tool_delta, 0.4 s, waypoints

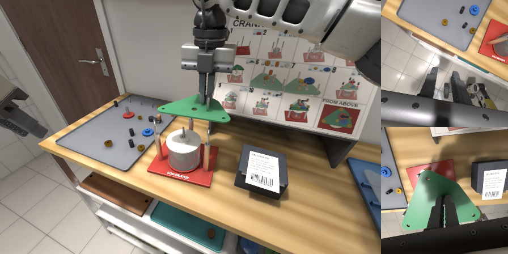R 39 187 371, 0 100 0, 97 0 -26, 5. L -306 191 242, 5 94 33, 99 0 -15, 27. Base. Camera 418, 0 60 80, 100 0 0

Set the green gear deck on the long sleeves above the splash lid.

R503470517501500500495 L500500500 B500500500
